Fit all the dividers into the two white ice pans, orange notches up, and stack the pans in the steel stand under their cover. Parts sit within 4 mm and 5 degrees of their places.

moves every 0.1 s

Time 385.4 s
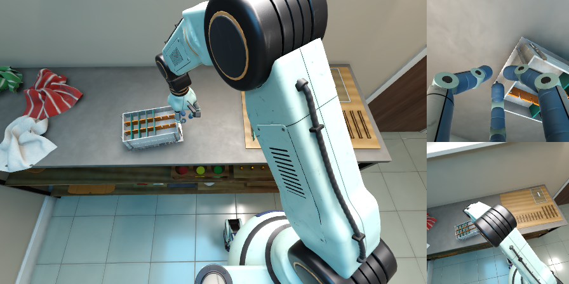C565 R478658349499600500401499485017t500483647i514508646m486508646e518538298

R554499501499503499500
R555500501499503499500
R554500501500503499500
R554500501500502499500
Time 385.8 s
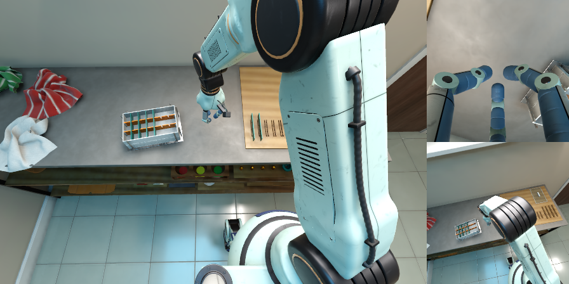C565 R505658350500600499400500490017t500483647i514508646m485508646e530532298

R554500501500502499500
R554500501500503499500
R554500501500503499500
R554500501500503500500
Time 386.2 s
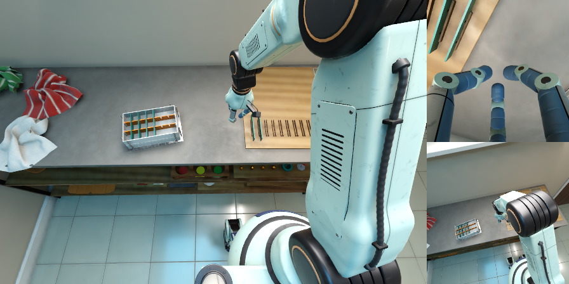C565 R526658351500600500400500494017t500483647i514508646m485508646e542528298

R553503501500503500500
R552507501500503499500
R545518501500503499500
R535528501
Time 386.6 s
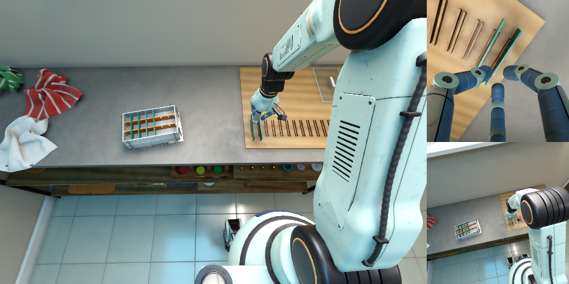C565 R548662351499600500400499498017t500483647i514508646m485508646e552529301

R519527500500501499500
R507520500
R501510500
hold
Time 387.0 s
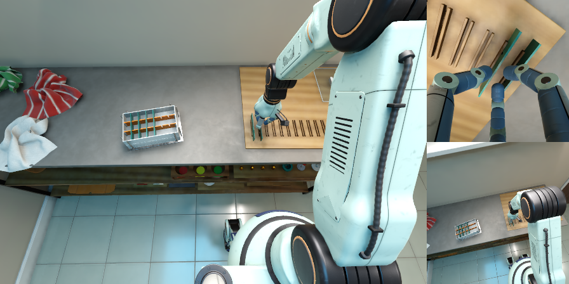C565 R554671351500600499400500499017t500483647i514508646m485508646e555534306

hold
R499506500
R499512500501499500500
R500514500
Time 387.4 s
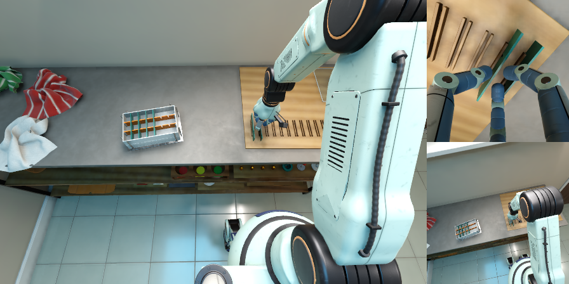C565 R553674351500600500400500498017t500483647i514508646m485508646e554536308

R500512500t500505500i496497500m504498500
R500507500
R500503500t500505500i496497500m504498500
Rt500505500i495498500m504498500
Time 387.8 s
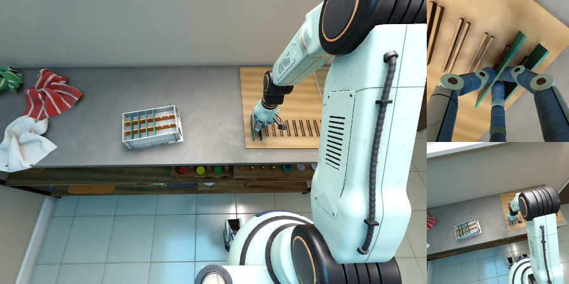C565 R553677351500600500400500498008t500488647i510506647m489506647e554538310

Rt500505500i495498500m504498500
Rt500499500i500500499m504497500
Rt500499499m505497499
Rm505496499
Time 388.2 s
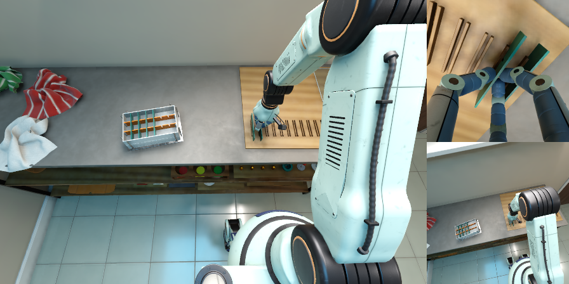C565 R553677351500600500400500498005t500488647i509506646m493505647e554538310

R500499500t500509496i492494496m507495495
R500492500t500520490i478487486m518488486
R500483500t500528482i469482474m528482473
R497470499t500529480i469481471m530481470
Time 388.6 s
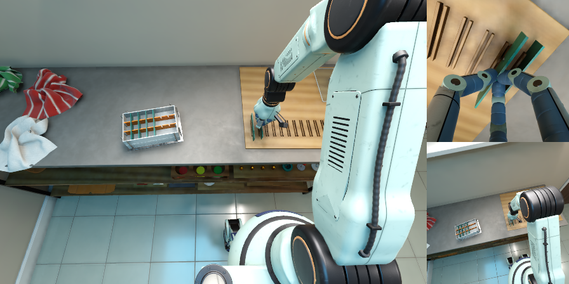C565 R553672351500600501400500498000t500491646i505504645m495504646e554536307

R492459500m531481469
R479459500500499500500t500527481
R465466500500498501500
R455477500500497501500m530481470
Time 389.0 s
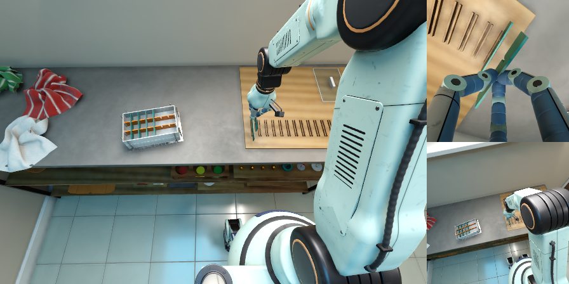C565 R544657351500600501400500497000t500492646i505504645m495504646e551526297

R451487499500497500500
R449494500501497500500
R448498500501497501500
R447500499501497501500
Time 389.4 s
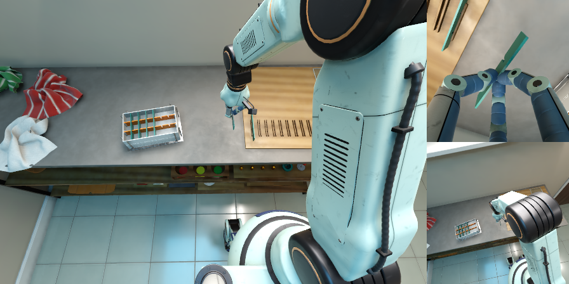C565 R519653351500600502400500492000t500492646i505504645m495504646e541526295

R447500500501497501500
R447500500501497501500
R448500499501497500500
R448500499501497500500
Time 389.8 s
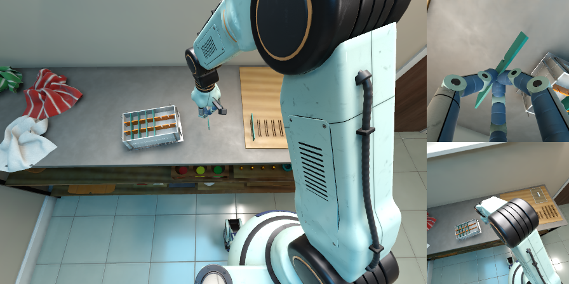C565 R495653350500600504401501487000t500492646i505504645m495504646e529529295

R448500499501497501500
R447500500502497501500
R447500500502497501500
R447500500501497501500
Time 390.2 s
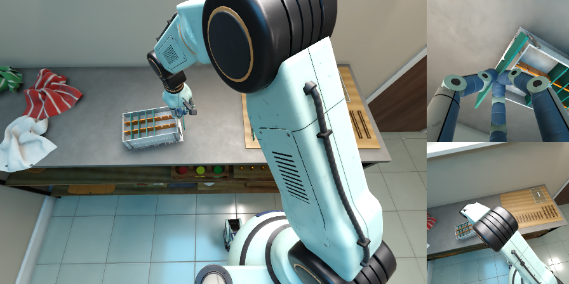C565 R472653350499600506402500482000t500492646i505504645m495504646e517535294

R449501500501498501500
R452504499501498501500
R458508499501497501500
R474512500
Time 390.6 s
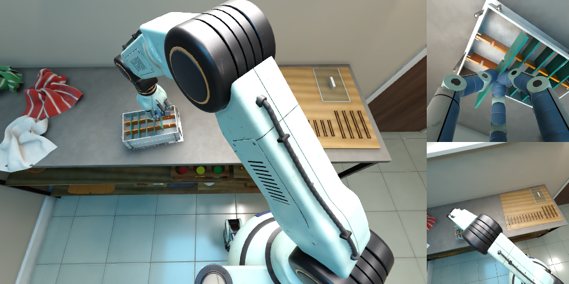C565 R452655350499600507402500479000t500492646i505504645m495504646e506544295

R490513500
R498508500
R500503500
hold
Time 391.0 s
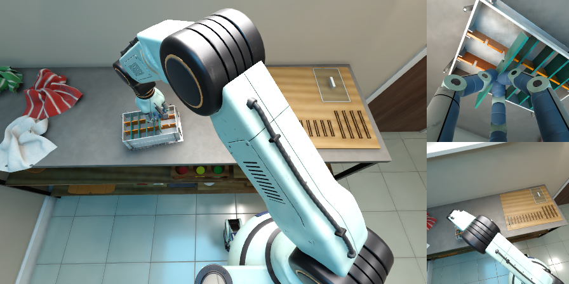C565 R451658350498600507402500479000t500492646i505504645m495504646e504547295

hold
R500502500501499499500
R500504500502498499500
R500506500
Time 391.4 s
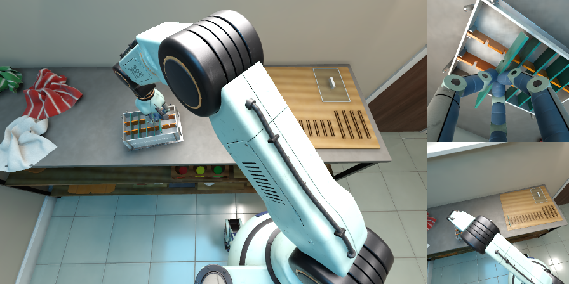C565 R451660350499600509403501477000t500492646i505504645m495504646e503548295

R500507500
R500506500
R500505499
R500506500498500499500
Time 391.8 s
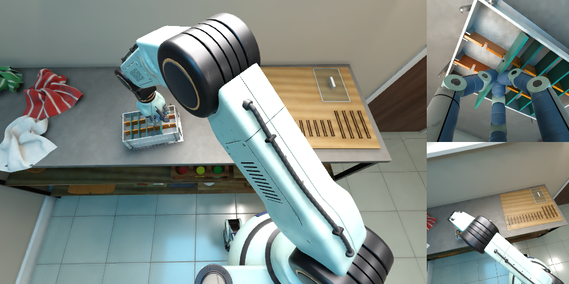C565 R451662349499600509403501477000t500492646i505504645m495504646e503549296

R500509501496500499500
R500510502495500499500
R500509502496500499500
R499506501497500500500
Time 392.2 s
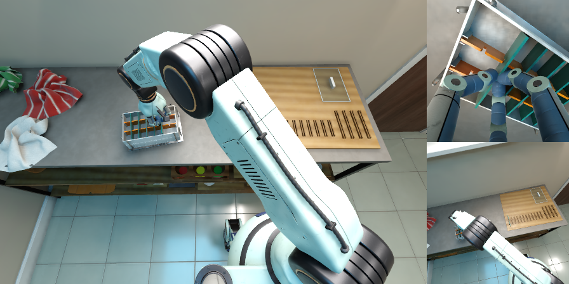C565 R451666350501600502403501477000t500492646i505504645m495504646e501554298

hold
hold
hold
R500502500t500514492i483489488m517489487
R500504500t500499500i499500500m501500500
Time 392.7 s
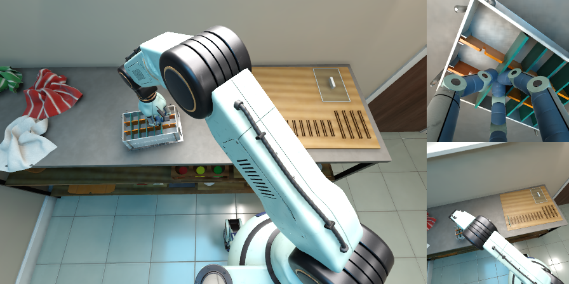C565 R450667350500600501403501477000t500491646i505504645m495504646e501555299

R500504500t500498500i502501500m498501500
Rt500497500i503502500m497502500
R500497500t500497499i503502499m497502499
R500493500t500501499i500500499m501500499
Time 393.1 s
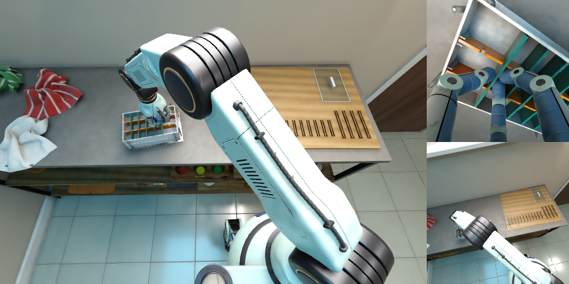C565 R450667350500600501403501477006t500487646i508506645m492506646e501555299

R500488500t500497500i504502501m495502500
R502484500i505502502m494502501
R511481500500501500500t500496501i505502502
R523482500500502500500i504501501
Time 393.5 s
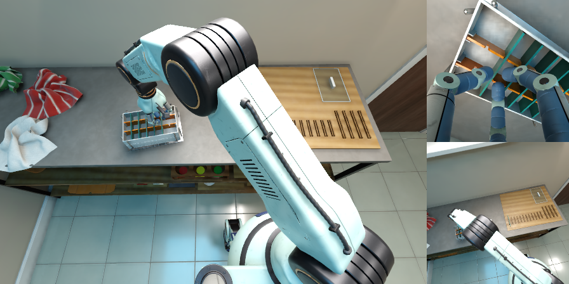C565 R453661350500600502403501478015t500484646i512508646m487508646e504550298

R537489500500502500500
R549497500500503500500
R553500501499504500500
R553500501499504499500
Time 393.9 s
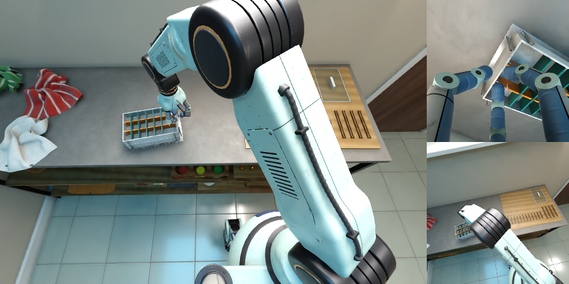C565 R472658350500600501402500482017t500483647i514509647m486508647e514540298

R553500500500503499500
R553500500500503500500
R553499500499504500500
R553500500499504499500
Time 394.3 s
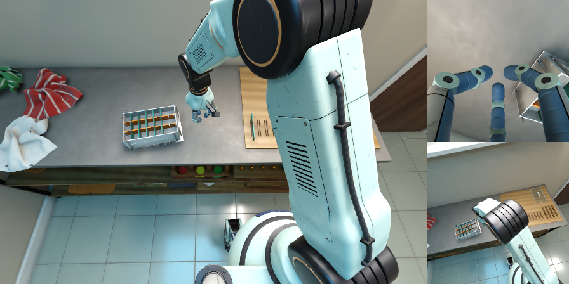C565 R495658351499600501401500488017t500483647i515509647m486508647e527533298

R553500500499503499500
R553500501500503499500
R553500501500504500500
R552501500499504500500
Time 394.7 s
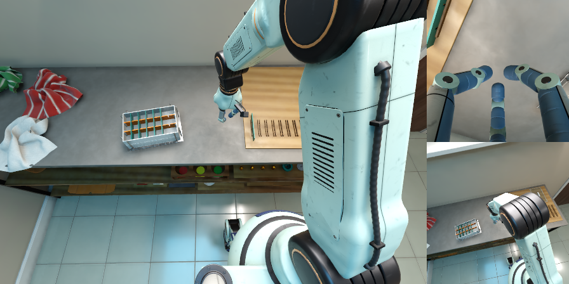C565 R519658351499600501400499493017t500483647i515509647m486508647e539529298

R552503500499503499500
R551508500500503499500
R543519500500503499500
R533528500500502499500
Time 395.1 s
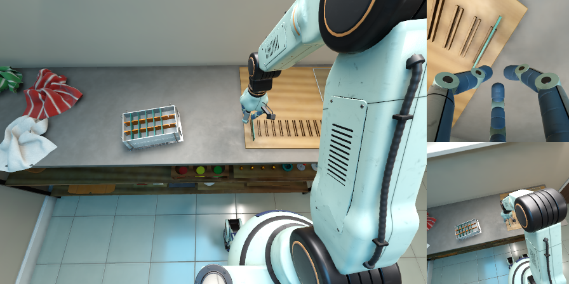C565 R541662351500600500400500498017t500483647i515509647m486508647e548530301

R518527501
R506520500
R501510499
hold
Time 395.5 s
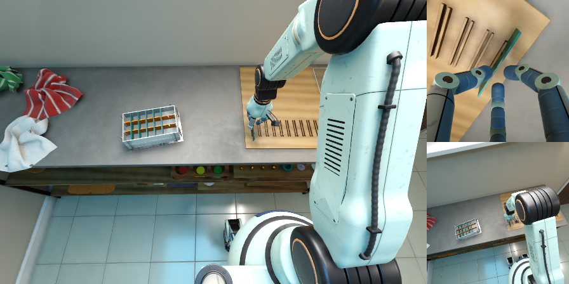C565 R546671351500600500400500498017t500483647i515509647m486508647e550535306

R500500500500501500500
hold
R499501501500500500500
R499505501
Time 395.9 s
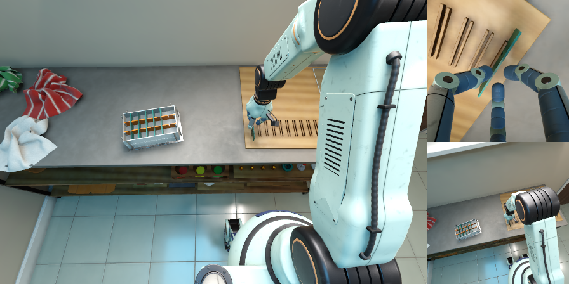C565 R546671351500600500400500499017t500483647i515509647m486508647e550535306

R500510500500499501500
R500513500
R500512501500500500500t500505500i496497500m504497500
R500507500
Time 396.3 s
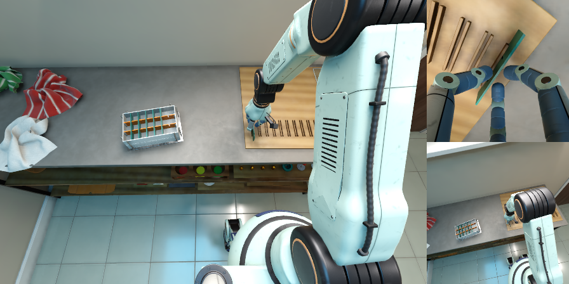C565 R545676351499600500400499498017t500484647i514509647m486508647e550538309

R500503500t500505500i495497500m504497500
Rt500505500i495497500m505498500
Rt500503500i495497500m505498500
Rt500500499i495497500m500500499
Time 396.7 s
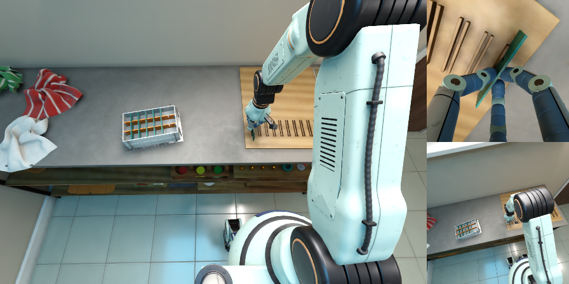C565 R545677351500600500400500498005t500489647i509506648m491506647e550539310

Rt500503499i497498499m502498499
Rt500514493i486491490m514491491
R500499500t500524486i475484478m526484480
R500493500t500530479i468480468m532480470
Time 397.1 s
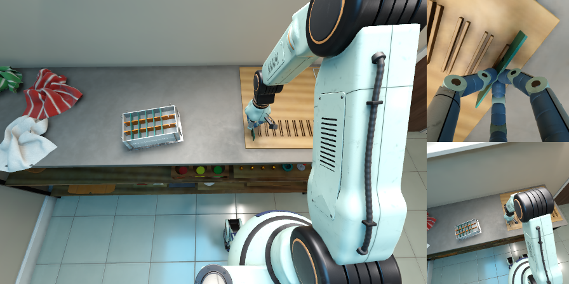C565 R546677351500600500400500498000t500491647i505504646m494504646e550539309

R500484500i470480470
R498470500i469481469m531481470
R493460500t500528480
R480460500500499500500
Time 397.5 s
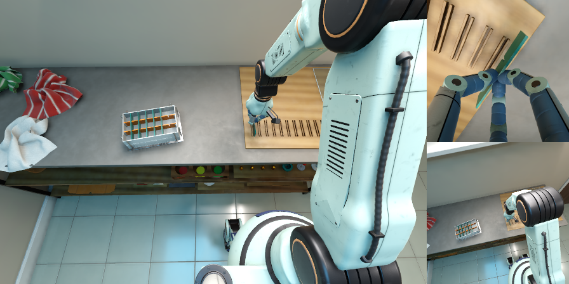C565 R545667351500600500400500498000t500492646i505504646m495505645e550531302

R467466500501498500500
R458476501501497500500
R452485501501496500500
R450494500501497500500
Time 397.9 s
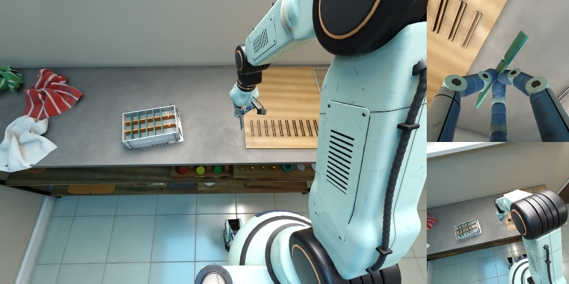C565 R527654351500600502400500494000t500492646i505504646m495505645e543526295

R449497500501497501500
R449499501501497501500
R449500501501497501500
R449501500501496501500
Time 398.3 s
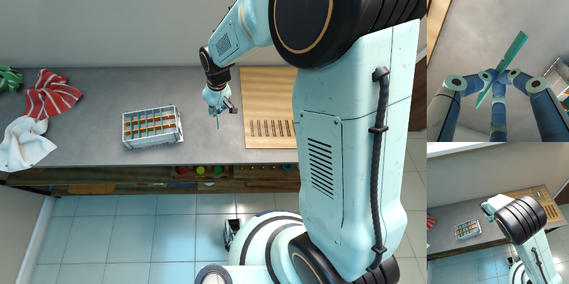C565 R504653351500600503401500489000t500492646i505504646m495505645e532528295

R449501500502496501500
R448500500502497500500
R448500500501497500500
R449500500501496501500
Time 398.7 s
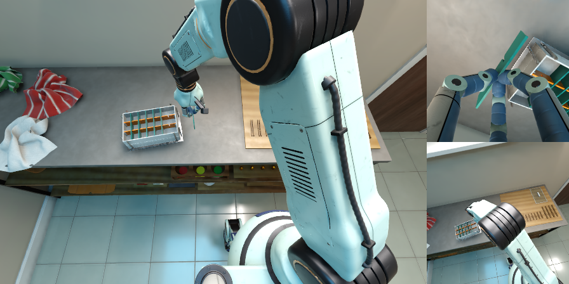C565 R481653351500600505401501484000t500492646i505504646m495505645e521534295

R450500501502497501500
R454504501502497501500
R460508500501497501500
R475512500
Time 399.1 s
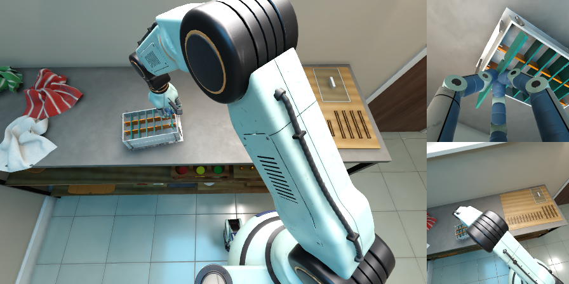C565 R461655351499600507402500479000t500492646i505504646m495505645e510542295

R490513500
R498509500
hold
hold
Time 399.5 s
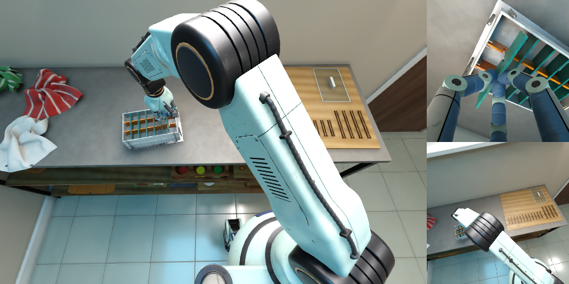C565 R458658351498600507402500479000t500492646i505504646m495505645e508545296

hold
R501502500501500500500
R501504500
R500506500501500500500
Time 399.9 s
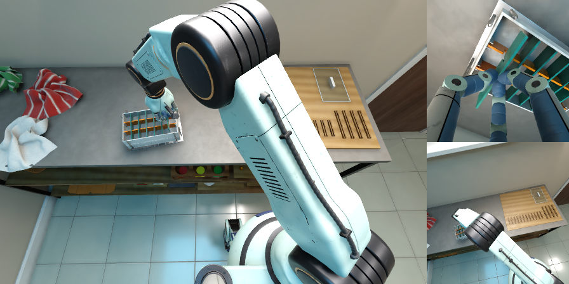C565 R458659351498600508402500479000t500492646i505504646m495505645e507545296

R500507500
R500506499
R500505499
R500506500498500500500
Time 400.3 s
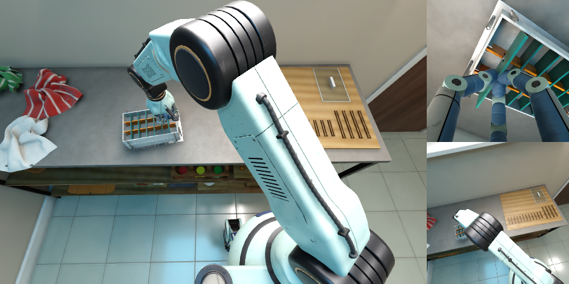C565 R458662351498600508402500479000t500492646i505504646m495505645e507546297

R500508501496500499500
R500510502495500499500
R500510502496500499500
R500506501
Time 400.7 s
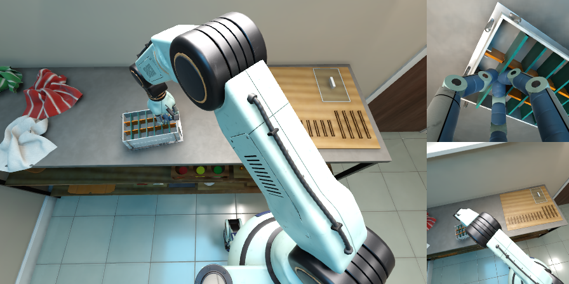C565 R458666351500600502402500479000t500492646i505504646m495505645e506551299

R500502500499500500500
hold
hold
R500502500t500521486i475484478m524485479
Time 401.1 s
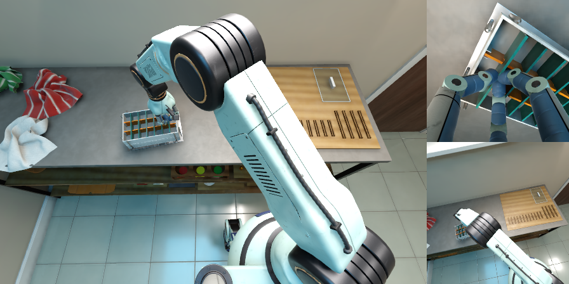C565 R458667351500600502402500479000t500492646i505504646m495505645e505551300

R500504500t500508496i491494494m509494494
R500504500t500499500i501500500m499500500
Rt500497500i502501500m498501500
R500497500t500496500i504502500m496502500
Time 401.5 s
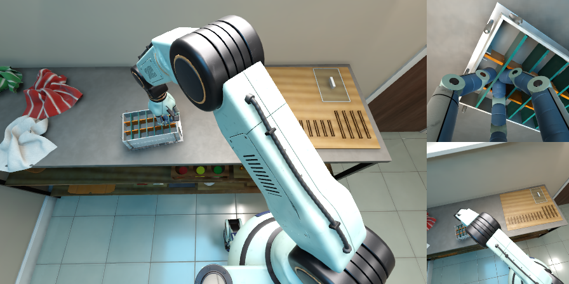C565 R458668351500600501402500479004t500488647i507506646m493506646e505552300

R500493500t500495499i506502500m495502500
R500491500t500496500m495501501
R500489500t500498500m496501501
R500483500
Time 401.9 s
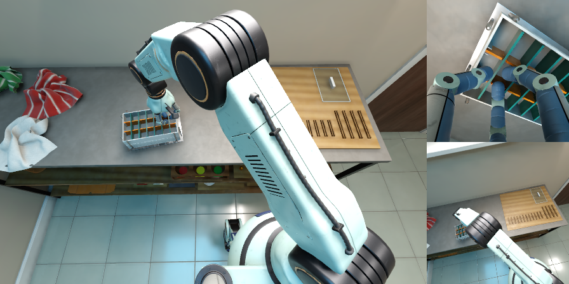C565 R458663351500600502402500479014t500484646i512508647m488507647e506550299

R500477500i501500500
R500480500
R500488500
R500494501
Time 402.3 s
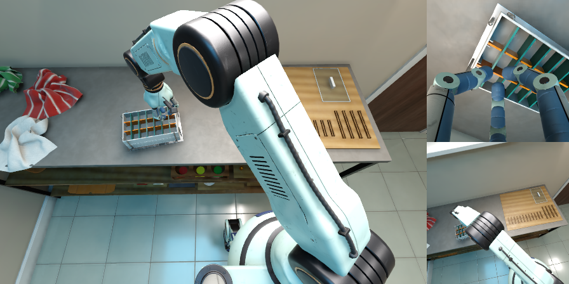C565 R458656352500600502402500479015t500484646i513508647m487508647e508546297

hold
R500500500
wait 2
B500497500
B500491500
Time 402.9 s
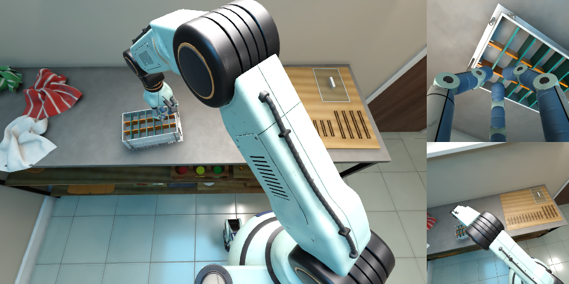C565 R458656352500600502402500479015t500484646i513508647m487508647e508546297

B500484500
B500478500
B499473500
B499470500
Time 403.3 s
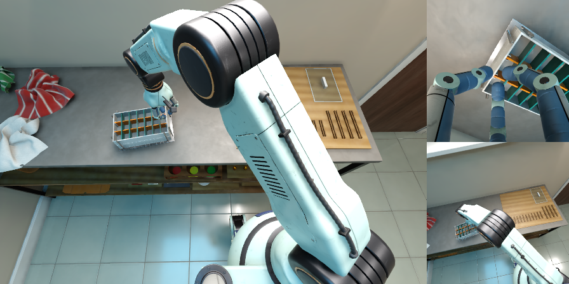C565 R458656352500600501402500479015t500484646i513508647m487508647e506546297

B500468500
B500466501
B499466501
B499468500
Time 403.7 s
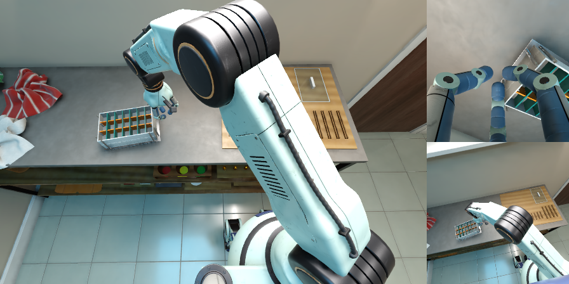C565 R458656351500600501402500479015t500484646i513508647m487508647e508546297

B500471500
B500475500
B500480500
B500486500
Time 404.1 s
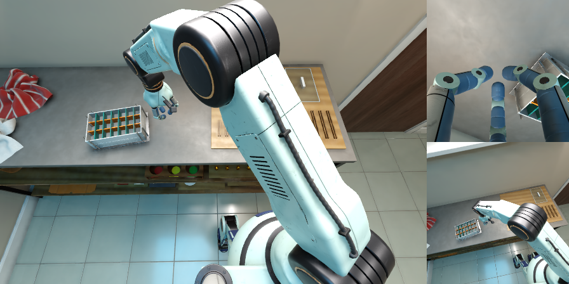C565 R458655352500600502402500479015t500484646i513508647m487508647e506546297

B500493500
hold
hold
hold
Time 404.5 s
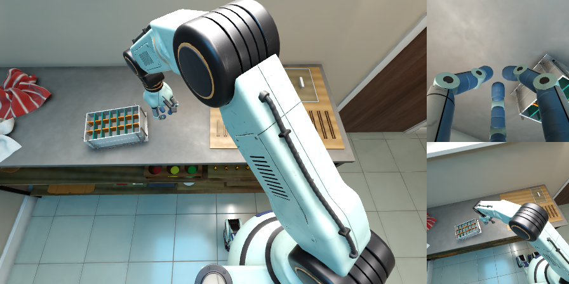C565 R458656352500600502402500479015t500484646i513508647m487508647e508546297

hold
hold
R507500503t500492500i507504500m493504500
R516500506
